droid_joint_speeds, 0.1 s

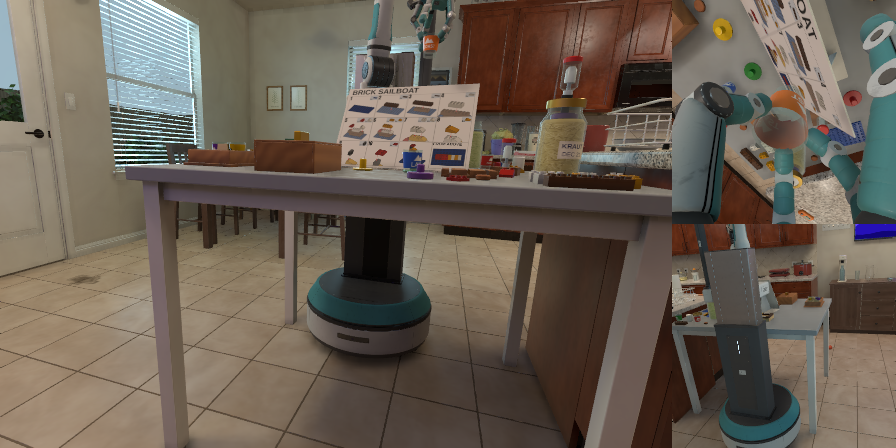R joints -34 -1 109 -6 67 -57, 446 233 1236, 12 -5 -99, -6 100 -5, 40, tips 0 -30 147, 89 -29 145, 15 21 147, -17 23 147, -95 -31 143. Torso joints 759. Base. Camera 1585 298 888, -94 -28 -21, -30 95 3

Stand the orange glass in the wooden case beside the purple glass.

[0.63, 0.04, 0.07, 0.01, -0.13, -0.35, 0.84, 0.000, 0.000, 0.000, 0.000, 0.000, 0.000, 0.000, 0.000, 0.000, 0.000, 0.000, 0.000, 0.000, 0.000, 0.000, 0.000, 0.000, 0.000, 0.00]
